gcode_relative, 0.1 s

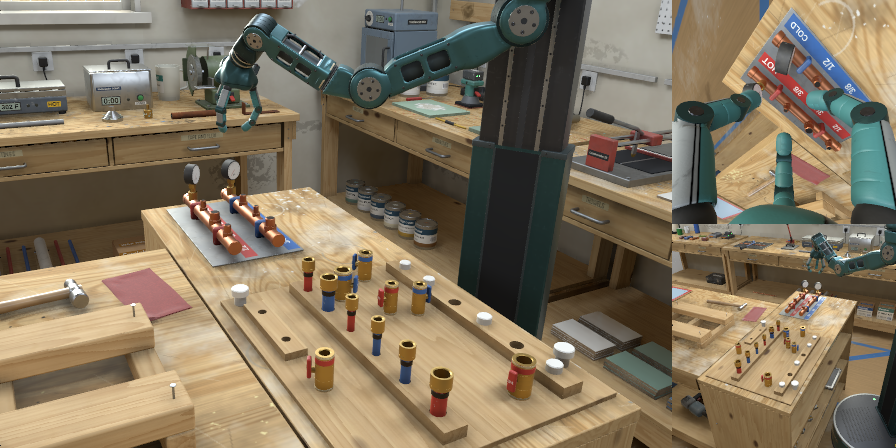R 299 -601 236, 3 -17 -99, 34 93 -15, 53, tips 0 -35 153, 30 17 152, -30 17 153. Base. Camera 1513 369 594, -81 -45 -37, -49 87 3

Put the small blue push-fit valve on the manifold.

G91 G1 X17.5 Y12.7 Z-3.9 A-0.1 B0.0 C1.9 S53.3
